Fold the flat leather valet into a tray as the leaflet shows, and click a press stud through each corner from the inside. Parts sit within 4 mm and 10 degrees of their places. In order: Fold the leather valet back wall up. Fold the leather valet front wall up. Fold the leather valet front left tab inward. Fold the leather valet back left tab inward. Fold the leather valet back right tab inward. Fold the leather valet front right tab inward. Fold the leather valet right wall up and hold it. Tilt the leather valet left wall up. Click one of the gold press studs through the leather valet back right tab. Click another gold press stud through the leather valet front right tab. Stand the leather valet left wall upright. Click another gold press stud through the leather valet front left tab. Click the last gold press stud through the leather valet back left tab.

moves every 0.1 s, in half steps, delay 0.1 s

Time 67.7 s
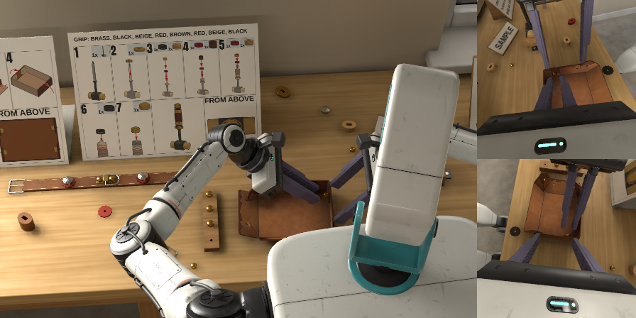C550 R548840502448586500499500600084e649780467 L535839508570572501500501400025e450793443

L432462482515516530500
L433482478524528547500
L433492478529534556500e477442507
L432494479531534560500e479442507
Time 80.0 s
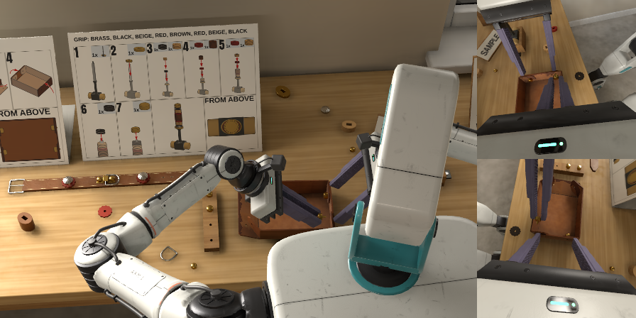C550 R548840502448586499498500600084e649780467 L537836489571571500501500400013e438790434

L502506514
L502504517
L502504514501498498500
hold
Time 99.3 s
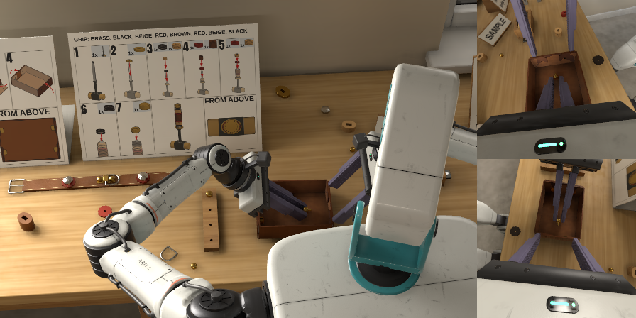C550 R547840502450587499497499600084e647781468 L531847501571570502503500400013e441787439

R499516502 L504502501
R499518502 L508484506
L513464526
L515452542
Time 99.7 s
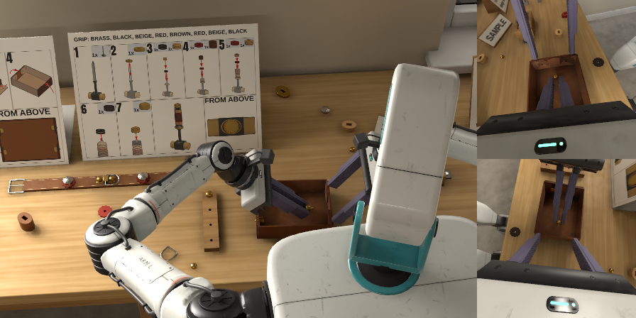C550 R547840502449586499497499600084e648781467 L532844504570571502503500400013e443785441

L519466538e525480530
L519482525e520484523
L513494513
hold
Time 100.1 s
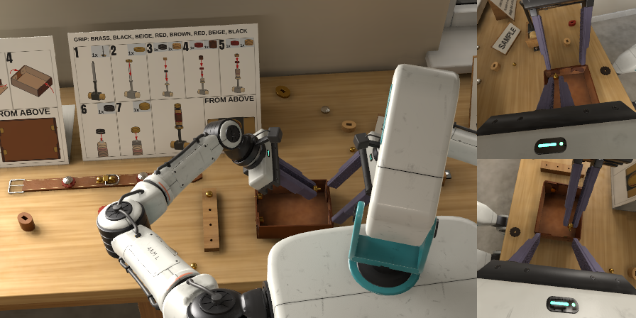C550 R547840502449586499497500600084e648781467 L536838509570571502502500400013e447782446

L499500502
hold
hold
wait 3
L498504503
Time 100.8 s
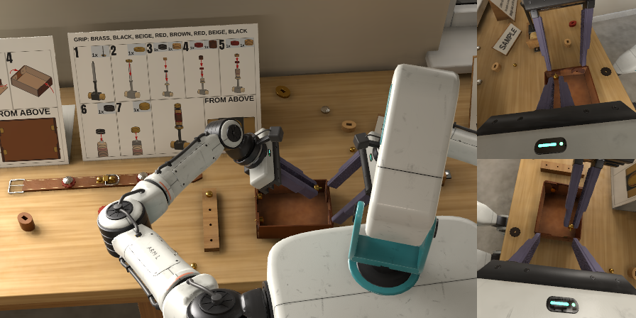C550 R547840502449586499497500600084e648781467 L536838509570571502503500400013e447782446

hold
hold
hold
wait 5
L503518502
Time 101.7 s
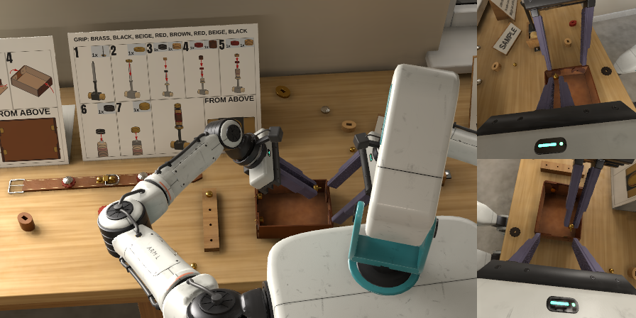C550 R547840502449586499497500600084e648781467 L536839509570571502503500400013e447782446

L505534504
L506534505
L509522502
L509512502500500500500
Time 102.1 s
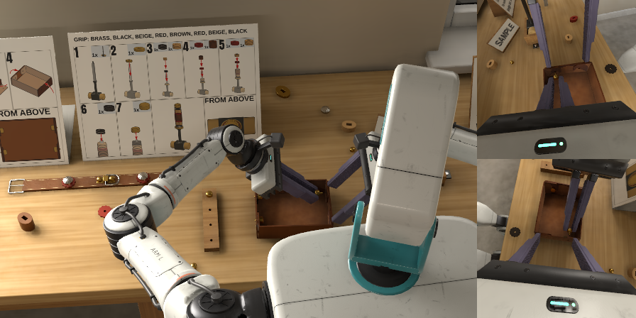C550 R547840502449586499497500600084e648781467 L538845510571571502503500400013e450785447

L507506501
L509502502
L510500500
L509500502
